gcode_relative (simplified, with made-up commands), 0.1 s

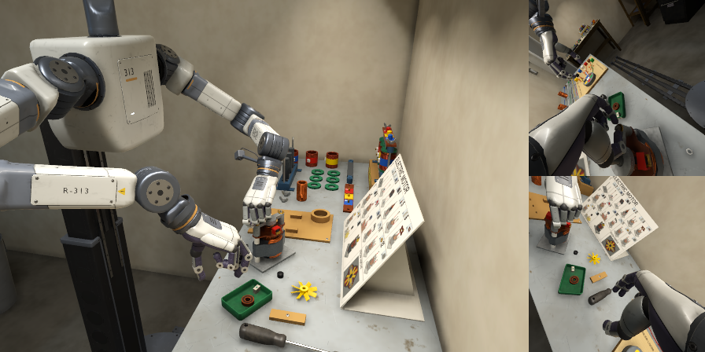R 440 -305 195, -2 -2 -100, 87 50 -3, 54, tips 15 12 124, 24 82 126, 6 81 126, -10 40 66, -21 39 59. L 440 -18 131, 7 -1 -100, 22 98 0, 4, tips 17 -33 106, 19 -60 108, 7 -43 66, -10 -41 59, -22 -41 53. Base. Camera 668 -846 644, -22 89 -39, 97 24 -1

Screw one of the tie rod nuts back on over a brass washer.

T1 G91 G1 X0.0 Y0.0 Z0.0 A0.0 B0.0 C0.0 S54.1
T2 G91 G1 X0.3 Y0.8 Z-0.3 A0.0 B0.0 C10.3 S3.5
T2 M100 (middle) 0.0 0.1 1.4
T2 M100 (ring) 0.0 0.1 1.7
T2 M100 (little) 0.4 0.5 1.2
